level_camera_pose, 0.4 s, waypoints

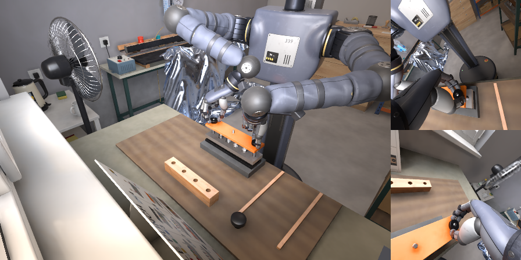R 65 462 740, 0 100 -1, -99 0 13, 21, tips 11 29 124, 24 63 125, 6 66 126, -10 43 56, -22 42 50. L 192 463 604, 0 100 1, -32 0 -95, 20, tips 23 -30 124, 23 -65 125, 5 -64 125, -10 -43 56, -22 -42 51. Base. Camera 596, -1 57 82, 100 1 0
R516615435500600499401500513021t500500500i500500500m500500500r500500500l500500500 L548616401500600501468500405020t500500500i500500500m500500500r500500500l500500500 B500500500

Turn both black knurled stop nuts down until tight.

R516615436500600500400500499028t500496500i500504500m500505500r500499500l501498502 L548616401501600500481500402026t500504500i500496500m500495500l501502502
